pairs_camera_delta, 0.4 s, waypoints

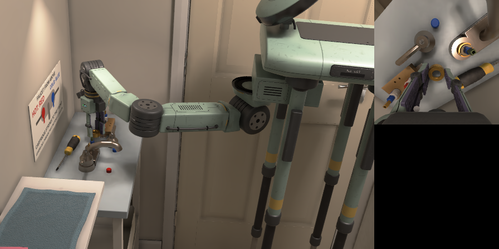R -347 23 1766, -6 87 49, -63 34 -69, 35. Camera 954, 6 -87 -49

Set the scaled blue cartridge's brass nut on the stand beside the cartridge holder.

position x=-2 y=+23 z=+13 rotation rx=+0.1 ry=-0.1 rz=+0.1 grip=-4
